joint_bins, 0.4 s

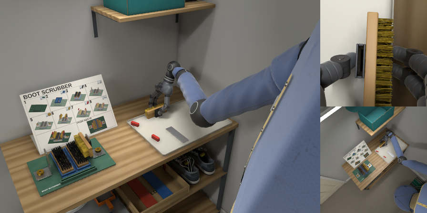R joints 43 10 58 56 -39 -104 10, 872 -613 42, 17 38 -91, 94 -35 2, 47, tips 0 -34 176, 15 35 178, -15 35 178. Torso joints 926. Base. Camera 83 538 901, 48 -71 -52, -83 -56 1

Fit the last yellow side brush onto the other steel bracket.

131 116 131 151 132 115 134 53 128 128 128 128 128 128 128 128 128 128 128 128 128
